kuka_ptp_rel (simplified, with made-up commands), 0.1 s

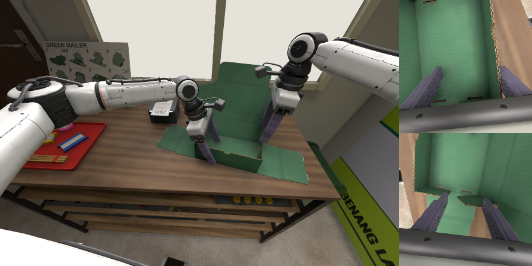R joints 95 19 -91 63 100 -92 -43, 559 -112 98, -6 7 -100, 100 -4 -6, 71. L joints 84 31 -91 87 98 -67 -38, 503 48 18, 0 -38 -92, -100 2 -1, 96. Torso joints 267. Base. Camera 146 20 459, 69 17 -71, 24 -97 0

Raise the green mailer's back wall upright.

R: PTP_REL {A1 -0.12, A2 1.79, A3 0.25, A4 4.13, A5 -0.08, A6 0.31, A7 2.33}
R: GRIP(69.8)
L: PTP_REL {A1 0.03, A2 -0.01, A3 -0.01, A4 0.04, A5 -0.02, A6 0.00, A7 0.06}
L: GRIP(92.9)
